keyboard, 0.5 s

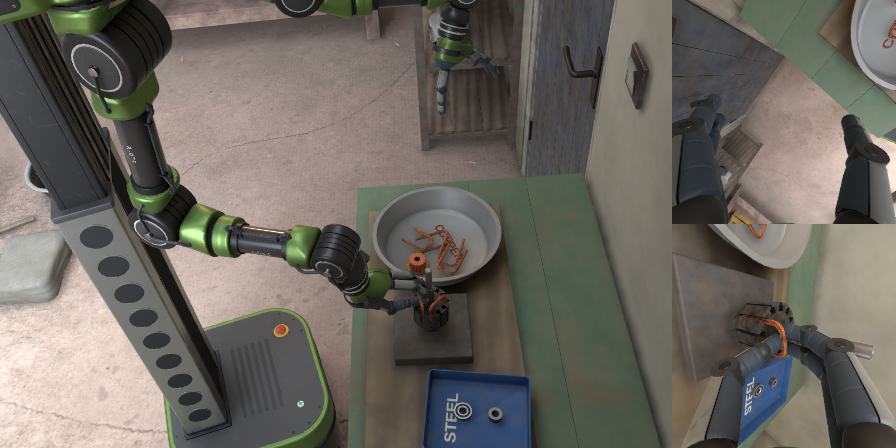R 10 1088 812, 79 59 17, 58 -81 13, 0, tips 0 -9 144, 12 7 146, -12 7 146. L 166 978 1306, 27 96 1, -84 24 -49, 126, tips 0 75 145, 12 -74 147, -12 -74 147. Base. Camera 1232, -10 72 68, 99 14 0

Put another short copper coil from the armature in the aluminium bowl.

R> r21
